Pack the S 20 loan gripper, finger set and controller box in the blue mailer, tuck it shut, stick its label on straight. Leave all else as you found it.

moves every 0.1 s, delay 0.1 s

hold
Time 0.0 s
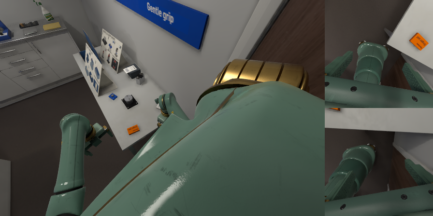C555 R507662334500600499561501579110e548613275 L425648298499600499562501579110e442599228 E448555

Le496499499
Le489498498
Le485497497
hold
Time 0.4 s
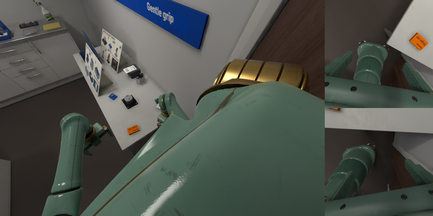C555 R507662334500600499561501579110e548613275 L425648298499600499562501579110e439599228 E448555

hold
hold
hold
B500502497
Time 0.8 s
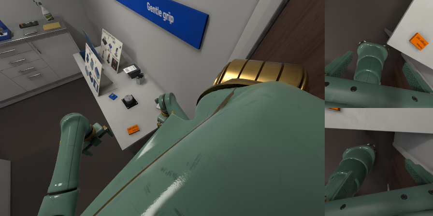C555 R507662334500600499561501579110e548613275 L425648298499600499562501579110e437598227 E448555

B501505493
B501508489
B502511485
R500499499 L500499499 B502514480
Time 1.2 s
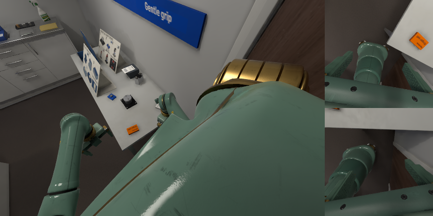C555 R507662334500600499561501579110e548613276 L425648298500600499562501579110e438598227 E448555

B503517475
B504520470
B504523466
B504527463
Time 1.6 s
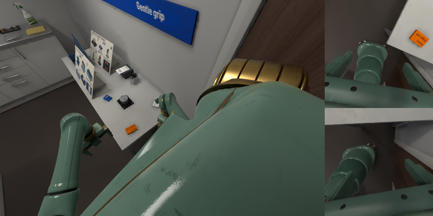C555 R507662334500600499561501579110e548613276 L425648298499600499562501579110e438598227 E448555

B505530458
B506532454
B507534450
B507537447
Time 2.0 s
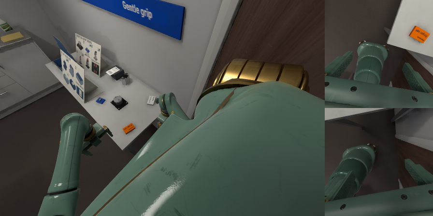C555 R507662334500600499561501579110e548613277 L425648298499600499562501579110e438598228 E448555

B507540443
B508542439
B509545436
B509546434
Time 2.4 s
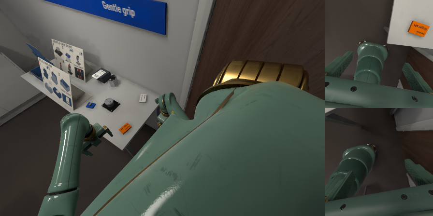C555 R507662334500600499561501579110e548613278 L425648298499600499562501579110e439598228 E448555

B510548431
B511551427
B511552425
B511554422
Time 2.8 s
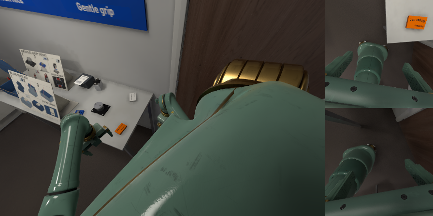C555 R507662334500600499561501579110e548613278 L425648298499600499562501579110e439598227 E448555

B512555421
B512557419
B513557417
B513558415
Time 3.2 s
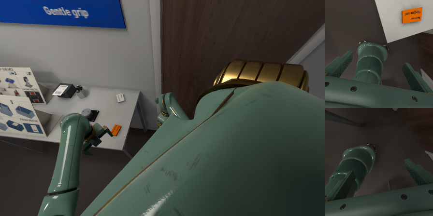C555 R507662334500600499561501579110e549613279 L425648298499600499562501579110e439598228 E448555

B513559414
B513560413
B513561413
B514561412
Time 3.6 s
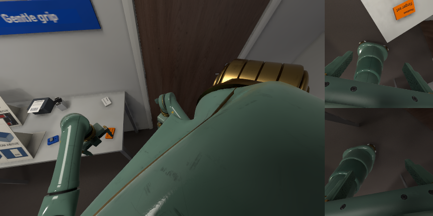C555 R507662334500600499561501579110e548613279 L425648298499600499562501579110e439598228 E448555

B514561412
B514561412
B513561412
B513561412
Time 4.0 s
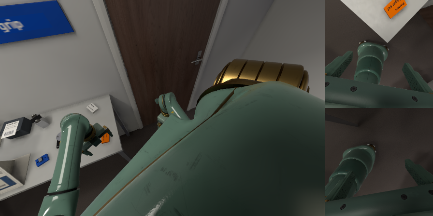C555 R507662334500600500561501579110e549613279 L425648298499600499562501579110e440598228 E448555

B513561412
B514560414
B513558416
B513557416
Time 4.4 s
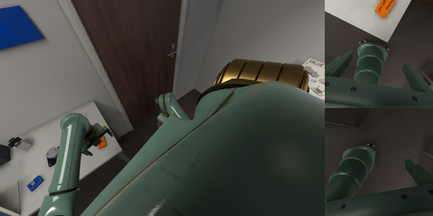C555 R507662335500600500561501579110e549613279 L425648298499600499562501579110e439598228 E448555

B512557418
B512556420
B512554422
B511553424
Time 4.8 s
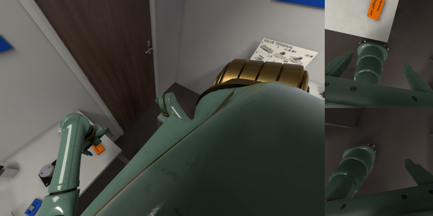C555 R507662335500600500561501579110e548613279 L425648298499600499562501579110e439598228 E448555

B510551427
B510549429
B510547432
B509545435
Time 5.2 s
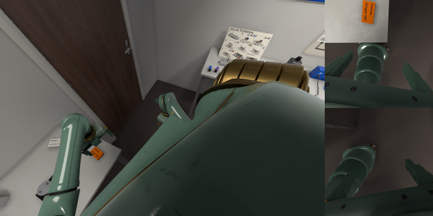C555 R507662334500600500561501579110e548613278 L425648298499600499562501579110e439598228 E448555

B509543439
B508541442
B507538445
B507535449
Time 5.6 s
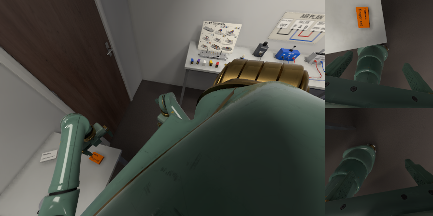C555 R507662334500600500561501579110e549613278 L425648298500600499562501579110e439598228 E448555

B506533453
B505530457
B505528460
B505525465
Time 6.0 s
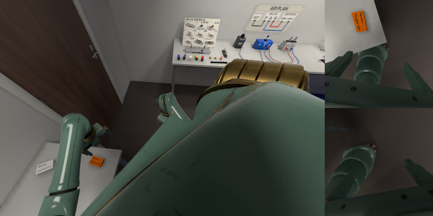C555 R507662334500600500561501579110e548613277 L425648298500600499562501579110e438598227 E448555

B504521469
B503518473
B502516478
B502512483
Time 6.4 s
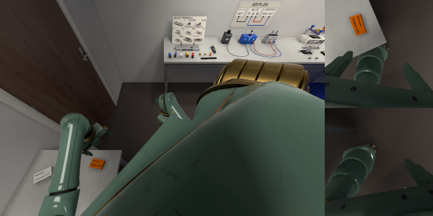C555 R507662334500600499561501579110e548613276 L425648298500600499562501579110e438598227 E448555

B502509487
B501506492
B500503496
hold
